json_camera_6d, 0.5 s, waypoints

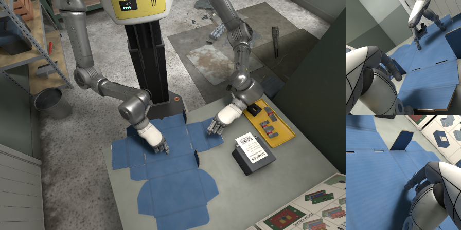R -64 137 794, 5 53 85, 70 59 -40, 71, tips 9 -10 132, 16 106 136, 7 47 80, -11 44 71. L 187 70 788, -22 68 70, 71 -38 60, 34, tips 14 -15 123, 16 -83 124, 7 -47 80, -11 -44 71. Base. Camera 766, -3 -51 -86
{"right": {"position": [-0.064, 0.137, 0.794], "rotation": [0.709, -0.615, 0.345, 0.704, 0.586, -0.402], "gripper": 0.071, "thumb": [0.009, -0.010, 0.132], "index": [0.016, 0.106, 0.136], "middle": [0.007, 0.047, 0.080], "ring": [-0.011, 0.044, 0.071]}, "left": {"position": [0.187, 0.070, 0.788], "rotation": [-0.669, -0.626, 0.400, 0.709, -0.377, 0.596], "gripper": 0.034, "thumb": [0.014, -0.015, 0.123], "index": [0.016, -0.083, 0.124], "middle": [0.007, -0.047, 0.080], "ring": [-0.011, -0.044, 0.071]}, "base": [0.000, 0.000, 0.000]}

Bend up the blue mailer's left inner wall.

{"right": {"position": [-0.064, 0.139, 0.800], "rotation": [0.709, -0.616, 0.342, 0.703, 0.589, -0.397], "gripper": 0.056, "thumb": [0.010, -0.005, 0.133], "index": [0.017, 0.098, 0.138], "middle": [0.007, 0.047, 0.080], "ring": [-0.011, 0.044, 0.071]}, "left": {"position": [0.135, 0.052, 0.737], "rotation": [-0.669, -0.628, 0.397, 0.708, -0.376, 0.598], "gripper": 0.027, "thumb": [0.015, -0.023, 0.122], "index": [0.017, -0.083, 0.123], "middle": [0.007, -0.047, 0.080], "ring": [-0.011, -0.044, 0.071]}, "base": [0.000, 0.000, 0.000]}
